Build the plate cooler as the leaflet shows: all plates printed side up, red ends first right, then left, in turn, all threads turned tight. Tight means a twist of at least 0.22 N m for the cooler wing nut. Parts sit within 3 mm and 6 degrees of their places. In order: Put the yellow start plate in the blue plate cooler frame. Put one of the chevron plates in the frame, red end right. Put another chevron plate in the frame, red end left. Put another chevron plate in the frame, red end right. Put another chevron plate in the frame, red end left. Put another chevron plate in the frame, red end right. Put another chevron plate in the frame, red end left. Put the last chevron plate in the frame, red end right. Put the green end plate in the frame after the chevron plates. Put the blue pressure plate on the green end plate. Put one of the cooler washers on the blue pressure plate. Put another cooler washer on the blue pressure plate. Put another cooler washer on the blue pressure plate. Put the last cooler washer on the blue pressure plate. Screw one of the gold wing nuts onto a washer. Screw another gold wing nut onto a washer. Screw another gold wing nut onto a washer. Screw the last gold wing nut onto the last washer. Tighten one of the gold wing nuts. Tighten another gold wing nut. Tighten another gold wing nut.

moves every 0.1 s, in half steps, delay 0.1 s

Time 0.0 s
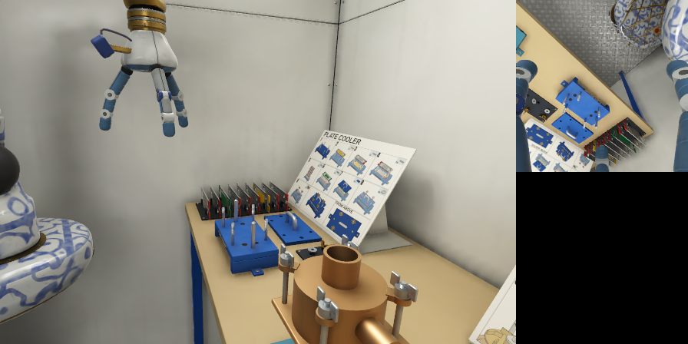C514 R454509383500600501443499582142t500418647i571541647m429541647e373449389

hold
R500494500
R500480500e500482500
R500464500e500464500
R500454500e500454500
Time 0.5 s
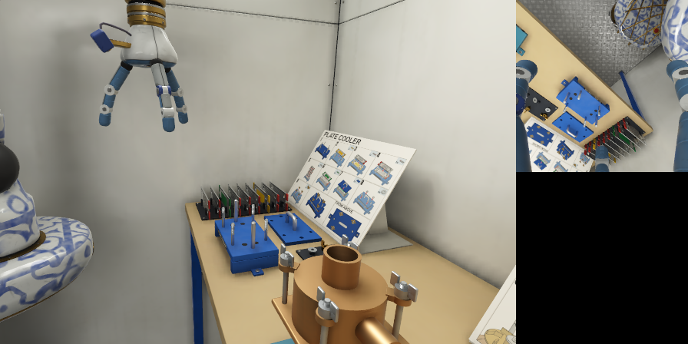C514 R454506383500600501443499582142t500418647i571541647m429541647e373448389

R500450500e500456500
R500454500e500458500
R500466500e500458500
R500484500e500472500
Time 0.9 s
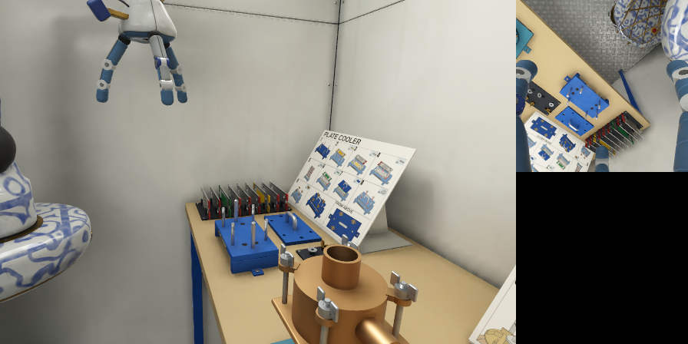C514 R454496383500600501443499582142t500418647i571541647m429541647e373439389

hold
hold
hold
hold
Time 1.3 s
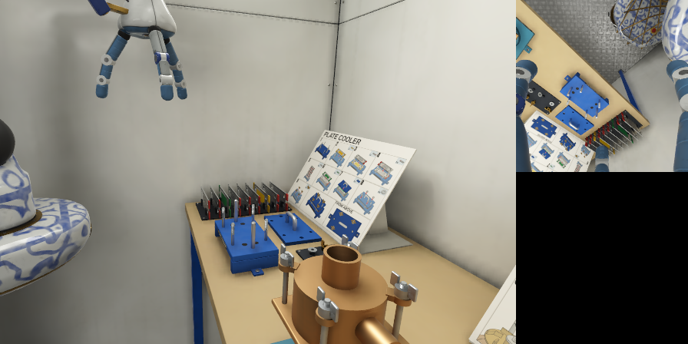C514 R454495383500600501443499582142t500418647i571541647m429541647e373435389

hold
B504495500
B511486500
B519476500
B526467500
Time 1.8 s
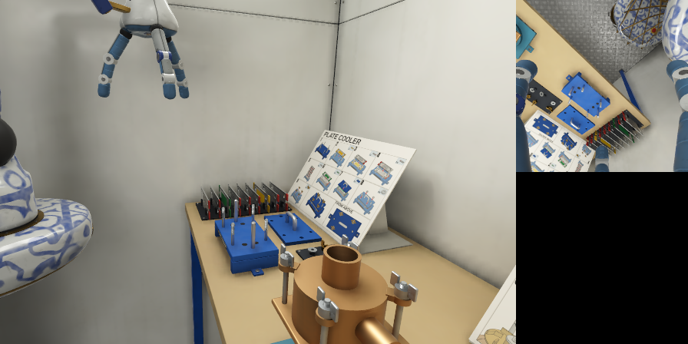C514 R456495382500600501443500582142t500418647i571541647m429541647e376435388

B532459500
B536454500
B539450500
B539450500
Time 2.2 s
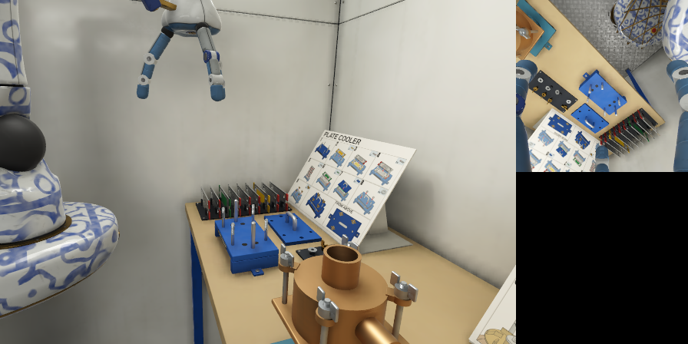C514 R477495376500600501443499582142t500418647i571541647m429541647e396435382

B538451501
B535455500
B530461500
B523471500
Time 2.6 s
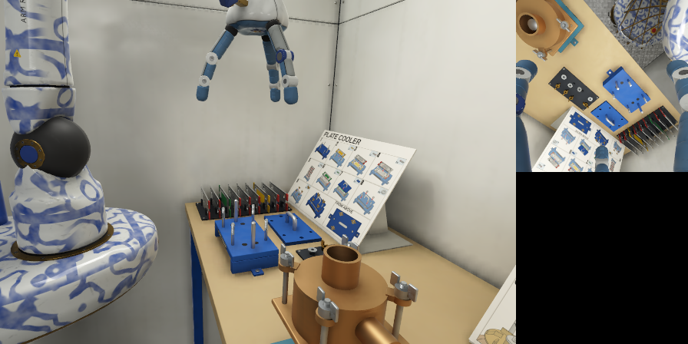C514 R502495368499600501443499582142t500418647i571541647m429541647e420435374

B515481500
B507491500
hold
hold
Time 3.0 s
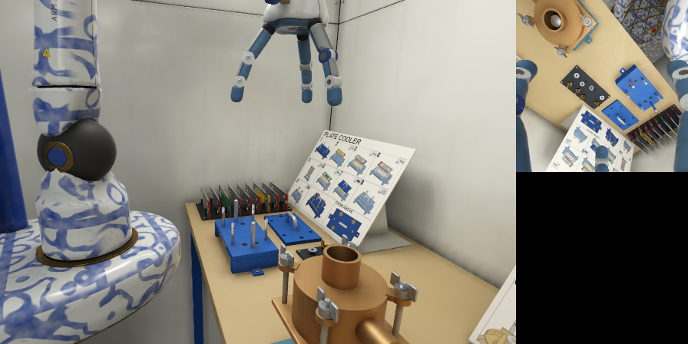C514 R513495364499600501443499582142t500418647i571541647m429541647e431435371

hold
hold
hold
hold
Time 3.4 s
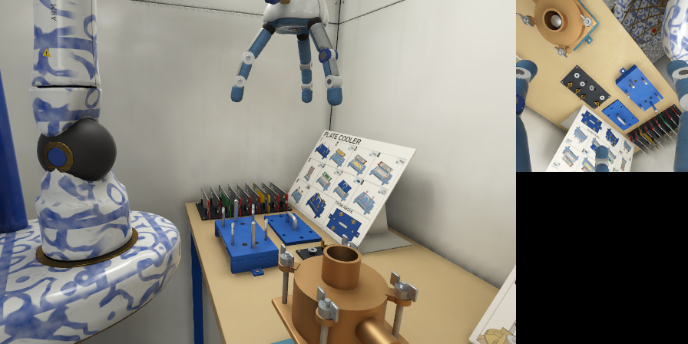C514 R512495364500600501443499582142t500418647i571541647m429541647e431435371

R509506510500504500500t500505500i496498500m504498500
R520516523502512499500t500510500i491495500m509495500
R537530545504522499500t500512500i490494500m510494500
R551542566504530499500t500510500i491495500m509495500
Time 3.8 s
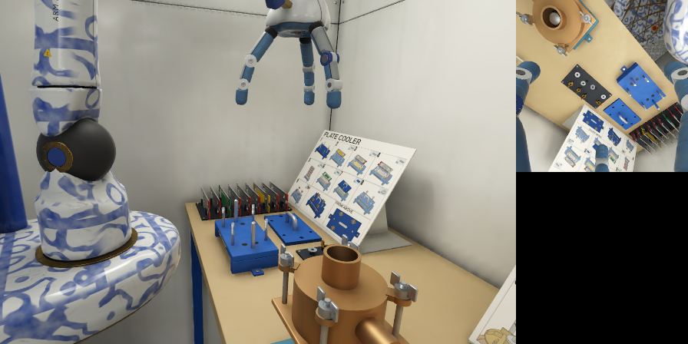C514 R514497367500600501446499584137t500423647i566538647m434538647e433435371

R560554588504538499500t500507500i491495500m509495500
R560562603506544498500t500505500i491495500m509495500
R555562613508546500500t500505500i491495500m509495500
R548562619508546500500t500506500i491495500m509495500
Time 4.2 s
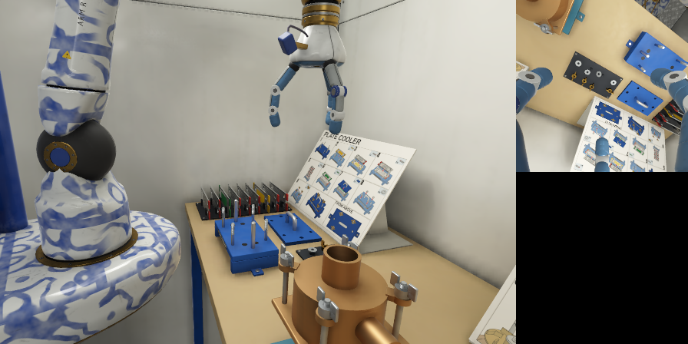C514 R526507384500600504470497595112t500434647i555532647m445532647e445437373

R539562622508546500500t500507500i491494500m509494500
R531562624509546502500t500508500i491494500m509494500
R521562625507546504500t500508500i490494500m510494500
R513560628507546504500t500508500i490494500m510494500
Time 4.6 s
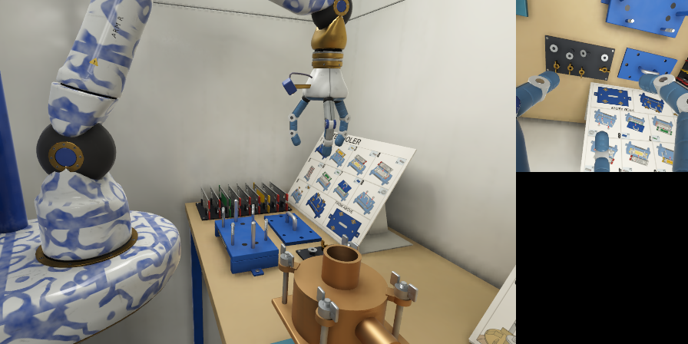C514 R534521410500600508504492600090t500442647i544525647m456525647e458442380

R504560630507546504500t500508500i489494500m511494500
R495558629507544504500t500508500i489494500m511494500
R484560628508544506500t500511500i489494500m511494500
R477558626506546507500t500512499i488494499m512493499
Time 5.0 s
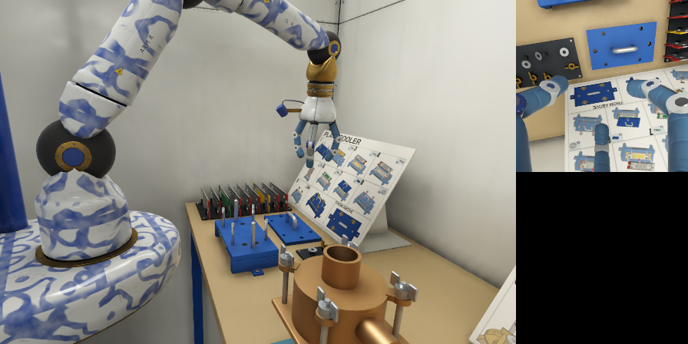C514 R535534437499599512537490592065t500452647i532518647m468518647e468449391

R469558626507546508500t500512499i489493499m512493499
R460558625505544509500t500513500i490494500m510494500
R451558621505544509500t500512500i496497500m504498500
R443556617505544509500t500511500i496498500m503498500
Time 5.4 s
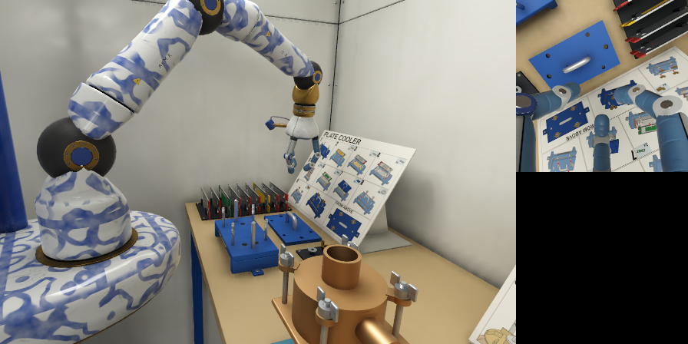C514 R529546463497599515565491575035t500467646i520511647m481511647e471457405

R436556613505544511500t500504500i498499499m502499499
R432556606503542511500t500505498i489494496m510494496
R432550594503540510500t500502500i499499500m501499500
R436542580502534508500t500504501
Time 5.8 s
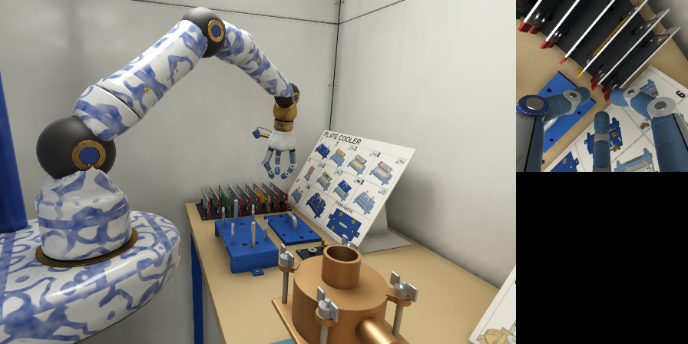C514 R516558487494598518586496551022t500477646i515508646m485508646e470466419

R452530554502524506500t500503501m496502502
R470518532501514504500t500502499i499500499m501500499
R486508515t500502499i501501500m499501500
R495500506502502501500t500501500
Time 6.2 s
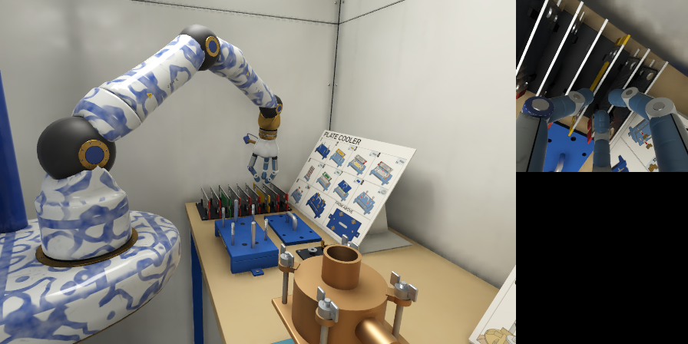C514 R505565500493598519594500533019t500481646i515508646m485508646e466471428

R500498500
R501498498500500500500
R499502498
R499512498
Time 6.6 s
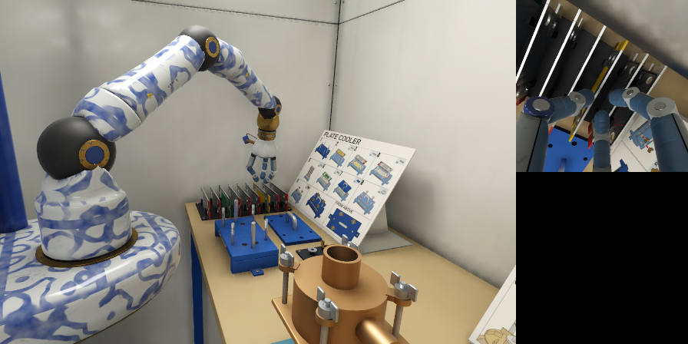C514 R505566500493598520595501532020t500482646i515509646m485509646e466471428

R501526498
R501538498
R501544498500502500500
R501534498
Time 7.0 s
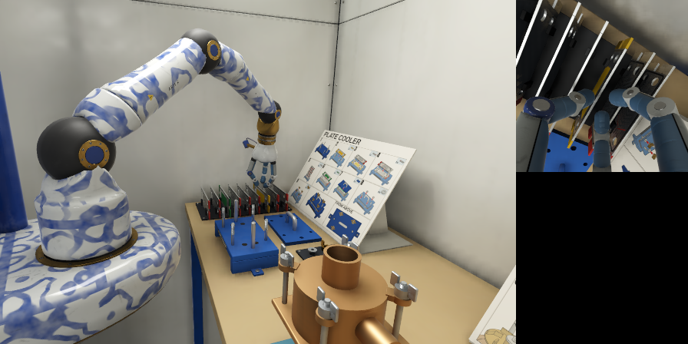C514 R505571500493598519595501533020t500482646i515509646m484509646e467473429

R499524498
R500512500
hold
hold
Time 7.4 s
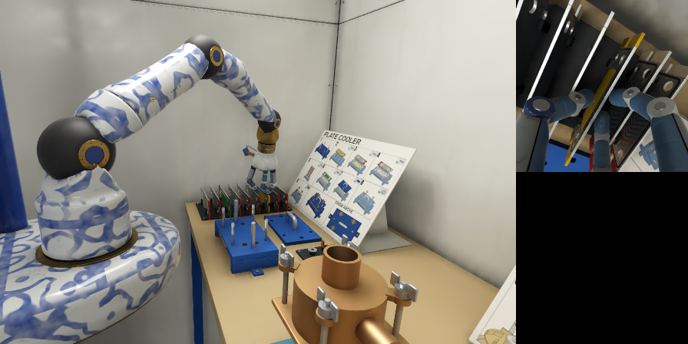C514 R505576500493598519595501532020t500482646i515509646m484509646e468475430

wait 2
Rt500502500i499499500m502499500
Rt500505500i497498500m503498500
Rm504498500
Rt500505500i496498500m504498500
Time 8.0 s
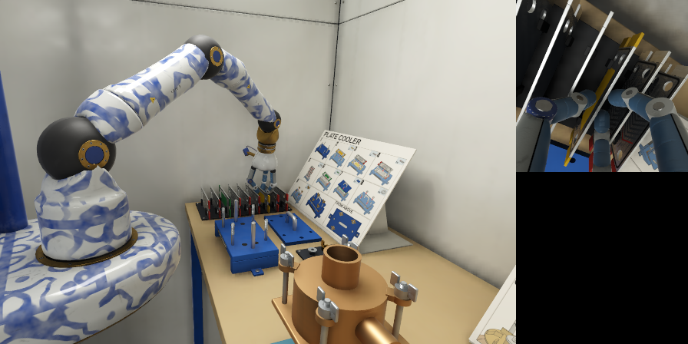C514 R505576500493598520595501532015t500485646i514508646m486508646e468475430

Rt500505500i496498500m504498500
Rt500505500m504498500
Rt500503500i496498500m504498500
Rt500499500i496498500m504497500
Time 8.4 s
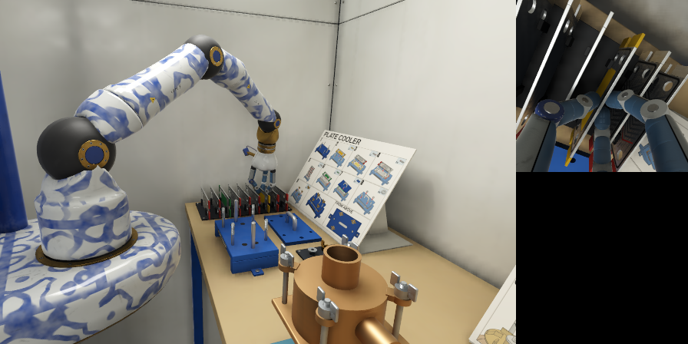C514 R505576500493598520595501532007t500489647i510506647m490506647e468475430

Ri501500500m504497500
Rm505496500
Rt500507497i494496497m506496496
Rt500516492i482490489m516490488
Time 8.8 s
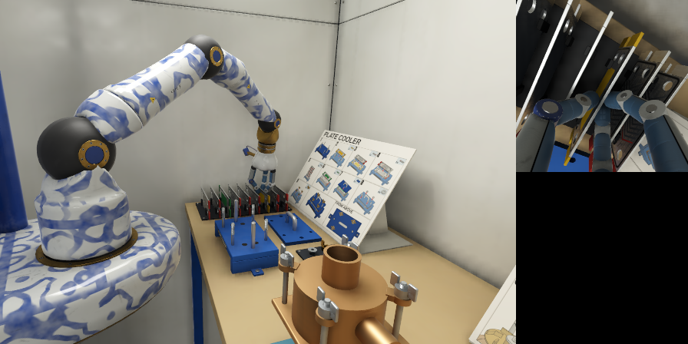C514 R505576500493598520595501532005t500487647i510506647m494504648e468475430

Rt500523486i474485480m524485478
Rt500523485i474484478m526484477
R500496500
R500482500i475485479
R499464498t500522486
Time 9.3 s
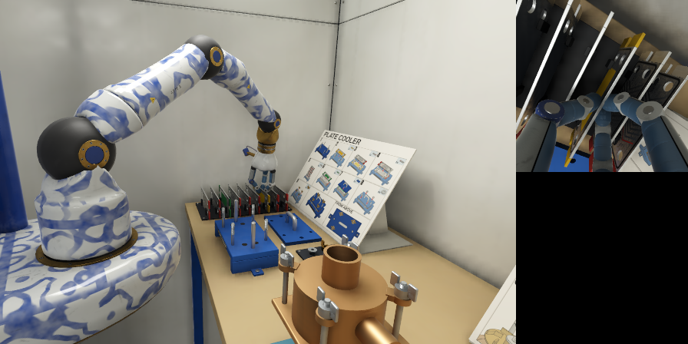C514 R505576500493598519595501532000t500491646i506504645m495504646e468475430

R500442494499500502500m525484478
R502428485495500506500
R506432463490500509500
R509446439484500517500
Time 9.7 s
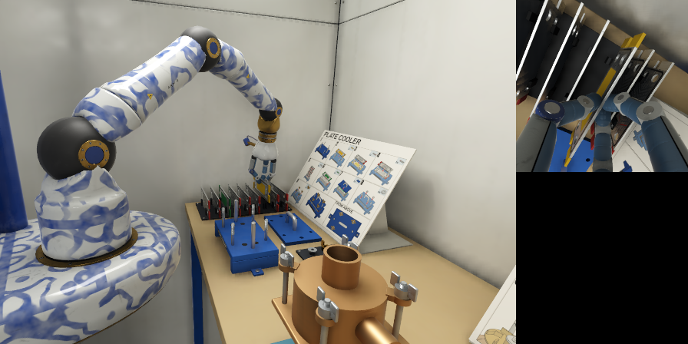C514 R505565498491598518595503532000t500491646i506504645m495504646e466471427

R508456410479502527500
R506460389473502535500
R500466375471502542500
R494474370473502548500
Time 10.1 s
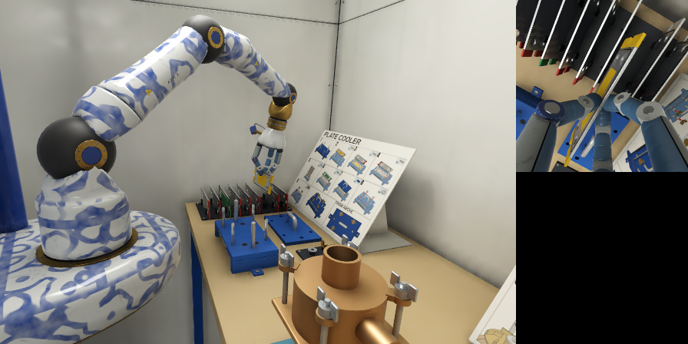C514 R506555481475597505593523529000t500491646i506504645m495504646e470467421

R487484368474502554500
R483494367478502559500
R481510366482504564500
R482522370485506567500
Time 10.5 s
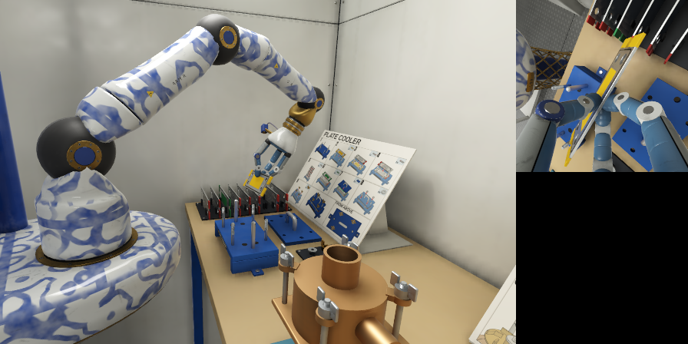C514 R503551453442581491578558521000t500491646i506504645m495504646e479469413

R484534384490506566500
R486538406494506558500
R491534434498506542500
R494524460499504525500
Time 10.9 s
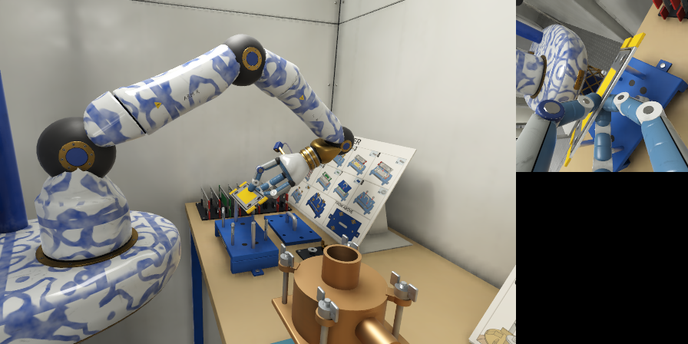C514 R499556429413547490546588514000t500491646i506504645m495504646e493481405

R497512482500500513500
hold
R499500498
hold
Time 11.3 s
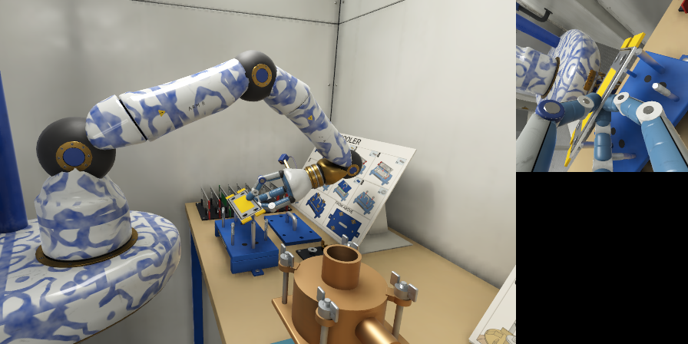C514 R498559424407537491535593513000t500491646i506504645m495504646e497487402

R500500500
R500510500498500501500
R500520500498500499500
R500526500
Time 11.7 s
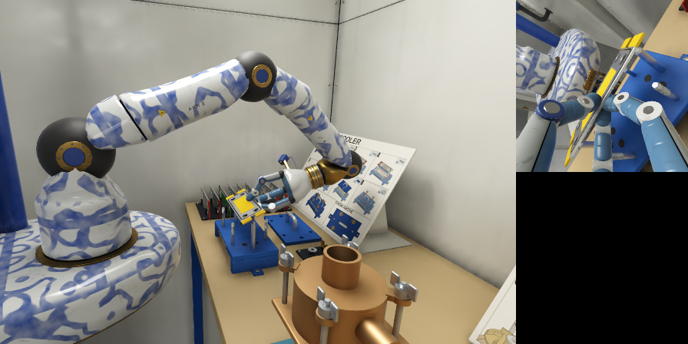C514 R498560424407536491535593513000t500491646i506504645m495504646e497487403

R500528500
R500532500
R499538498
R499542498
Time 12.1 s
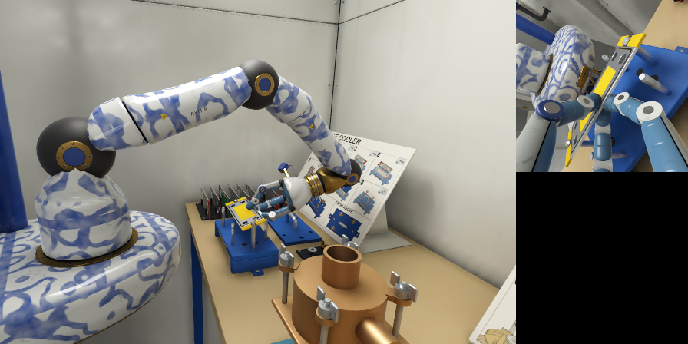C514 R498566424408537490536593512000t500491646i506504645m495504646e498491403

R500544500
R500536500
R500524500
R500512500
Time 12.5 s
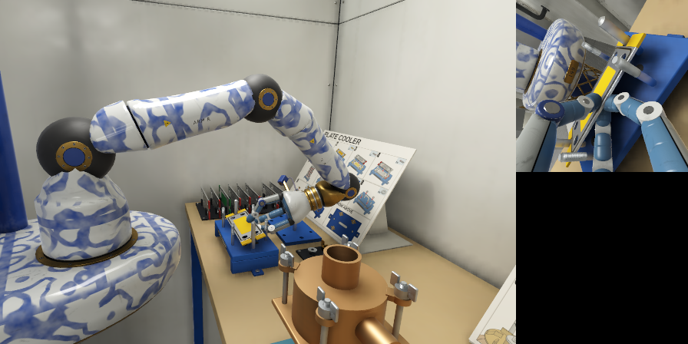C514 R498574424407536490535593512000t500491646i506504645m495504646e500498404

hold
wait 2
Rt500512494i487492491m514491490
R500498500t500499500i499500500m501500500
R500496500i501500500m499500500
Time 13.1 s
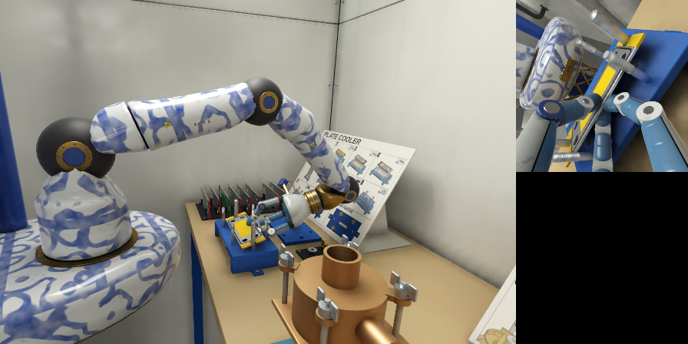C514 R498576424408537490536593512000t500491646i506505645m495504646e500499404

R502496501t500498500i501500500m499500500
R512496505i501500499m499500499
R523494508t500498500i502500499m498500499
R526482509499500498500t500494500i507502500m492503499
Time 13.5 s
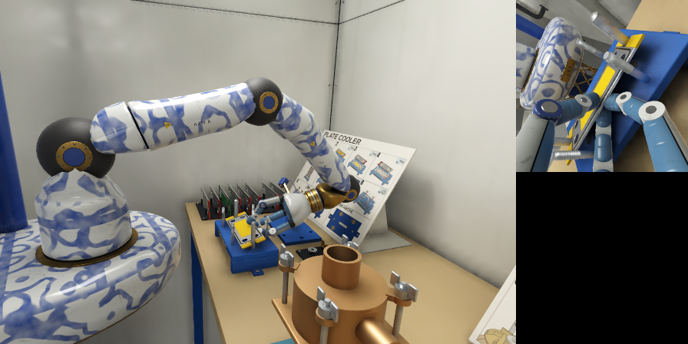C514 R499575424408537490536593512005t500488646i508507646m493506647e501499404

R524466516500500494500t500494500m490504499
R519450536501498483500i506502501m491502500
R518444561501496468500m496501501
R524460593502496451500m500500501
